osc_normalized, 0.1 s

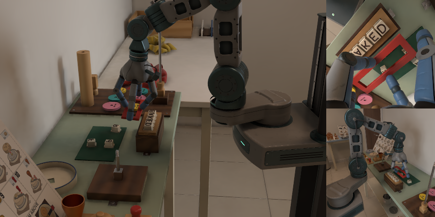R 503 -74 981, 11 -2 -99, 97 -23 11, 38, tips 0 -27 156, 101 0 155, 0 30 156, -98 0 155. Camera 588 1283 1577, -12 -90 -41, -99 14 -1

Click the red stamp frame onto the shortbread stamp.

[-0.082, 0.028, -0.025, 0.004, 0.036, -0.004, 0.71, 0.000, 0.000, 0.000, 0.000, 0.000, 0.000, 0.000, 0.000, 0.000, 0.000, 0.000, 0.000]
